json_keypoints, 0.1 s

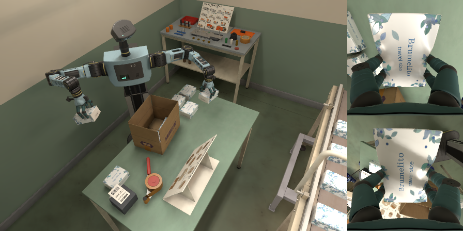R 411 -297 350, 16 12 -98, -95 29 -12, 70, tips 18 -41 131, 19 45 131, -19 46 131, -19 -45 131. L 229 568 164, -1 0 -100, 80 60 -1, 68, tips 18 41 131, 19 -43 131, -19 -43 131, -19 43 131. Base. Camera 1532 108 1338, -69 9 -72, 19 98 -6
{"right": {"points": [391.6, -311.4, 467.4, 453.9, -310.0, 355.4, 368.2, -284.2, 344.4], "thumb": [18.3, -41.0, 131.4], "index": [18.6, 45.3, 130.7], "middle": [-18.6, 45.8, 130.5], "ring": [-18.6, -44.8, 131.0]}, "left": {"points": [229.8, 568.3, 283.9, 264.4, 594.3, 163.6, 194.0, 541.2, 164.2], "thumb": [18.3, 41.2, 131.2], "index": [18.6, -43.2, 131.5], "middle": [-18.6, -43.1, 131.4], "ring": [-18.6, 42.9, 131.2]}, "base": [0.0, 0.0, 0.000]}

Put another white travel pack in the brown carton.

{"right": {"points": [391.6, -311.5, 467.6, 447.1, -307.8, 354.7, 375.3, -286.2, 345.4], "thumb": [18.4, -37.6, 131.3], "index": [18.6, 39.6, 131.3], "middle": [-18.6, 41.3, 131.3], "ring": [-18.6, -40.5, 131.0]}, "left": {"points": [257.5, 515.2, 328.6, 283.5, 535.8, 207.7, 226.6, 490.2, 209.6], "thumb": [18.3, 37.8, 131.1], "index": [18.6, -38.6, 131.5], "middle": [-18.6, -37.7, 131.4], "ring": [-18.6, 38.3, 131.2]}, "base": [-0.1, -0.1, 0.000]}
